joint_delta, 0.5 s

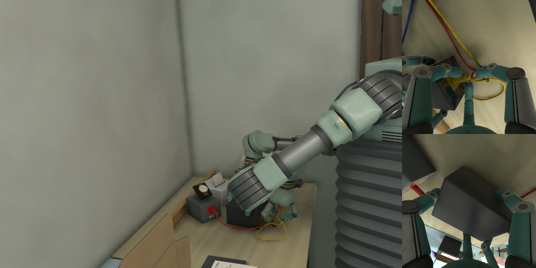R joints 49 -17 -55 58 71 -103 -112, 489 201 57, 2 27 -96, -94 -33 -12, 107, tips 0 -62 146, 50 32 147, -58 27 146. L joints 45 46 -84 129 60 -98 136, 384 170 37, 34 -9 -93, -87 -39 -29, 29, tips 0 22 133, 20 -11 133, -20 -11 133. Torso joints 432. Base. Camera -282 1076 625, 73 -65 -24, -68 -73 -8

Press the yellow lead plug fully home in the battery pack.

R499506503505503498498485t500532497i455475488m549476490 L516510499518520502465499t500500500i500499500m500500500 B500500500
